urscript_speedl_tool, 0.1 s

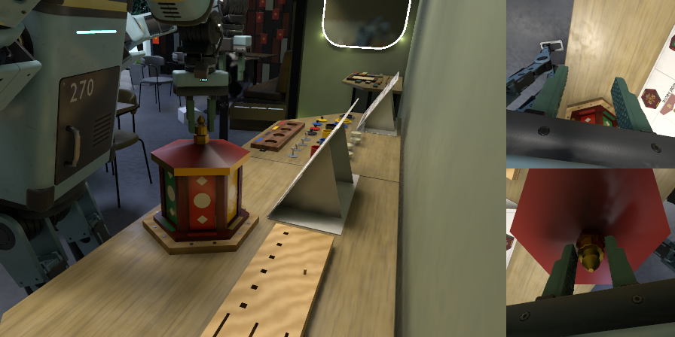R -108 215 782, 0 100 -1, -93 0 -38, 32. L -62 150 1167, 0 100 1, 93 0 -37, 50. Base. Camera 468, 2 37 93, 100 -4 0

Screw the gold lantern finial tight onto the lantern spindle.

speedl(in_tool([-0.005, -0.003, 0.001, -0.02, 0.00, -2.16]), a=5) # right
rq_move(169) # right
speedl(in_tool([0.000, 0.000, 0.000, 0.00, 0.00, 0.00]), a=5) # left
rq_move(139) # left
set_base([0.000, 0.000, 0.00])
